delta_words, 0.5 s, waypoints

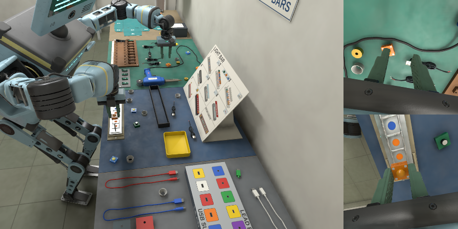R -223 679 761, 0 100 0, 99 0 16, 25. L -8 686 1333, 0 100 0, -99 0 -17, 36. Base. Camera 770, 3 66 75, 100 -4 0

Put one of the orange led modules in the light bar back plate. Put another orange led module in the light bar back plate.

R right 0 close 6 L right 19 down 25 away 30 tipaway 0 B500500500
